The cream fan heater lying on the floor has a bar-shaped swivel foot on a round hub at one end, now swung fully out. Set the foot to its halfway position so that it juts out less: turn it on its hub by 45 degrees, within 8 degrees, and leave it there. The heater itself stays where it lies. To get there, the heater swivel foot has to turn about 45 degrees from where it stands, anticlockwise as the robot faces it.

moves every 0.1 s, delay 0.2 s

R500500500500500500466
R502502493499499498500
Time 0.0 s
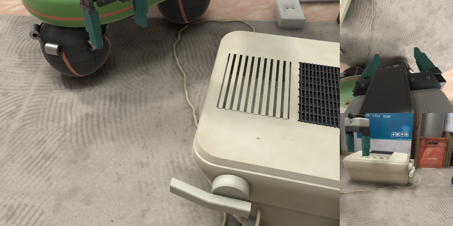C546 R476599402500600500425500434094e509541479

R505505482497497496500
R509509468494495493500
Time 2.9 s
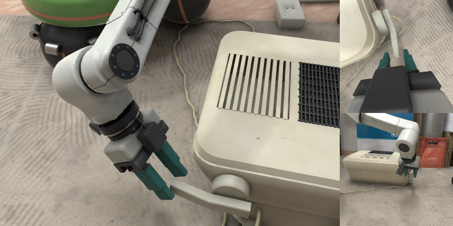C546 R502633337554579472454500411040e506544418

hold
R499500500500500500460
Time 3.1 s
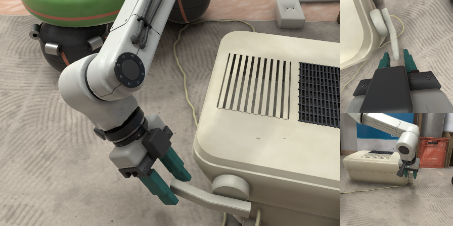C546 R503634336554579472454500411040e506543417

hold
hold
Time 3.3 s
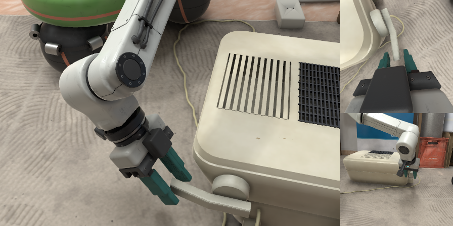C546 R503634336554579472454500411040e506543417

hold
hold
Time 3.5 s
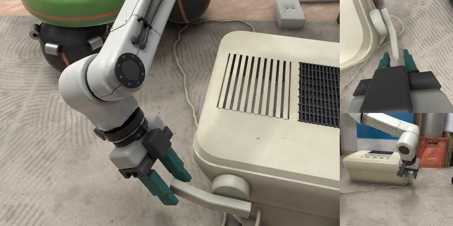C546 R503634336554579472454500411040e506543417

hold
hold
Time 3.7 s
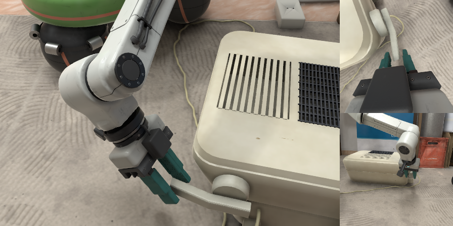C546 R503634336554579472454500411026e506543417

hold
hold
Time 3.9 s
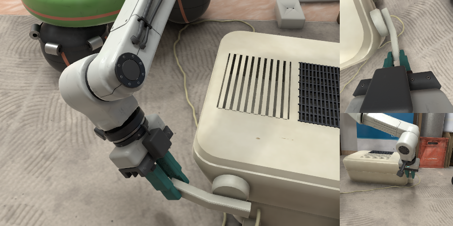C546 R503634336554579472454500411020e506543417

R500498500501500502500
R499495500501500506500
R498492500502500511500
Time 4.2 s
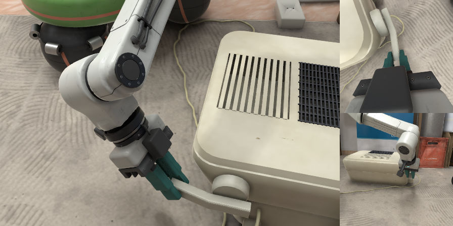C546 R503634336554579472454500411020e506544418

R498489500503500514500
R499487500504500517500
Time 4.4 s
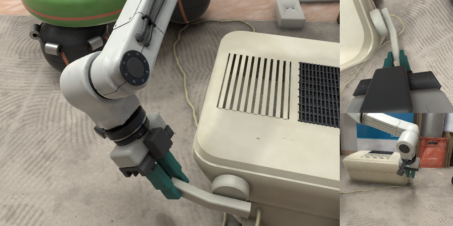C546 R503632337550583474454499411020e508544421

R500486499504500518500
R501486499504500517500
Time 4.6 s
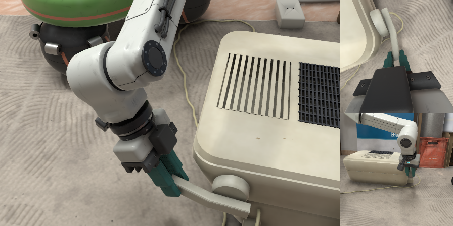C546 R502630337540588476455497411020e509545424

R501487499503500517500
R502487499503499517500
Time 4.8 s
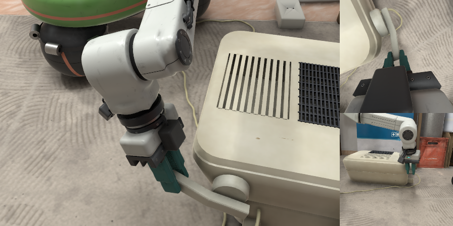C546 R502627337528594479455494411020e510546426

R503487498503499517500
R504487498504499517500
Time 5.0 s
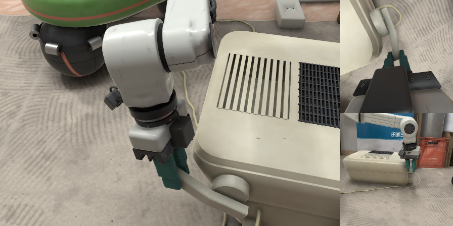C546 R503624337516597482456491411020e512546427

R505487498504500517500
R505489498503500515500
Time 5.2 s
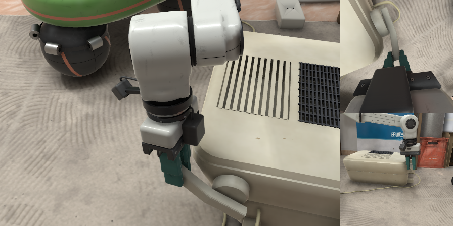C546 R503622337504599485458488410020e513546427

R505491498502499511500
R503494498501499507500
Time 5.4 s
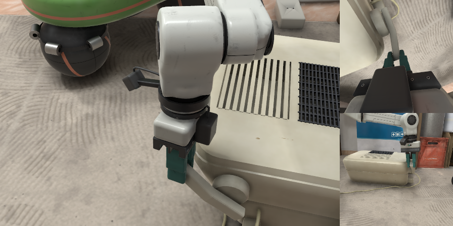C546 R504619336491599489459486410020e514545425

hold
hold
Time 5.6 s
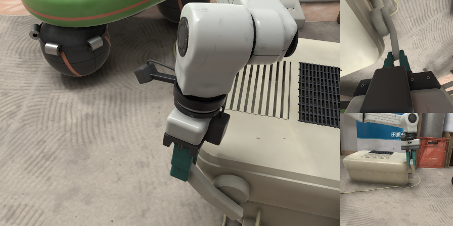C546 R505618336484598490461485409020e515545424

R501500499499500499513
hold
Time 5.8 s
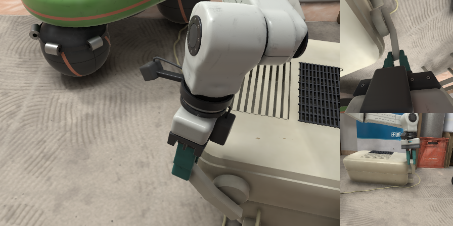C546 R505617336482598491461484409020e515545424

hold
hold
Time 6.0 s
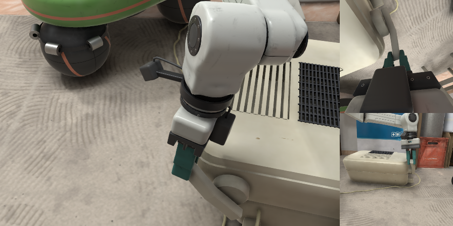C546 R505617336483598491461484409020e515545424

hold
hold
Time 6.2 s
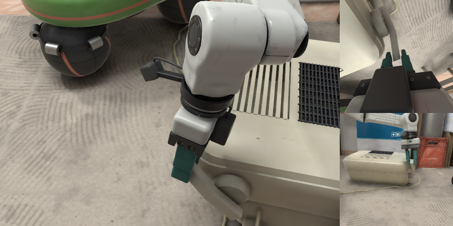C546 R505617336483598490461484409033e515545424

hold
R500495501
R501487502
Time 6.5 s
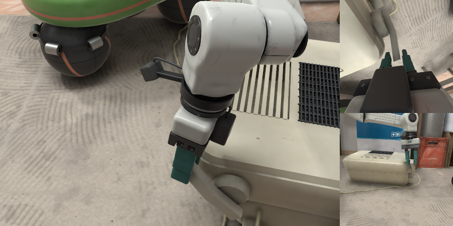C546 R505617336483598490461484409033e515545424

R502476503
R502466505
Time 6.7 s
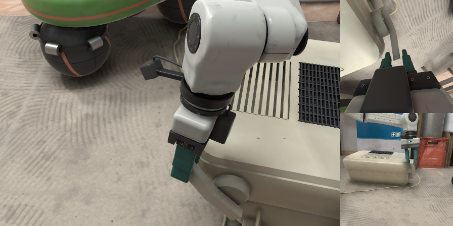C546 R505615336483598490461484410033e515545425

R498461506
R494461507
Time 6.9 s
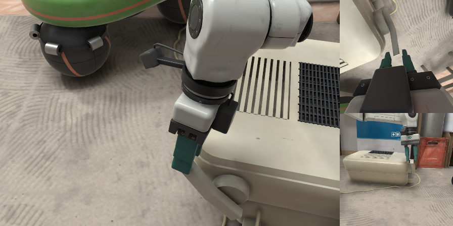C546 R506608337483598490461484409033e515546427

R492467507
R492475506
